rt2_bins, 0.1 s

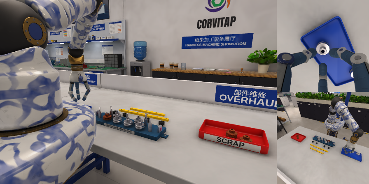R 476 351 881, 0 0 -100, -50 87 0, 31, tips 0 -23 147, 20 12 146, -20 12 146. Base. Camera -94 -361 1111, 84 50 -22, 52 -86 0

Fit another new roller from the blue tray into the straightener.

0 128 129 120 128 128 128 200 128 128 128 128 128 128 128 128 128 128 128 128
